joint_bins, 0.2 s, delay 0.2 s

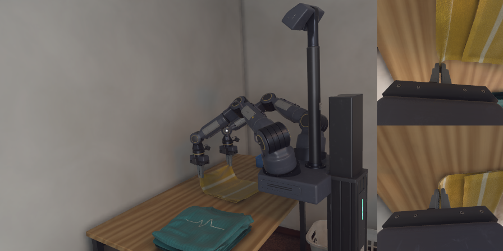R joints 12 68 30 73 123 -62 -50, 570 -131 861, -4 0 -100, -100 1 4, 4. L joints -36 83 -63 72 -127 -60 68, 574 133 861, -3 0 -100, -100 1 3, 4. Torso joints 590. Base. Camera -572 1305 1404, 71 -69 -15, -70 -71 -8

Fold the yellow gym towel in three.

129 115 126 153 121 141 144 0 117 119 129 153 134 143 116 0 128 128 128 128
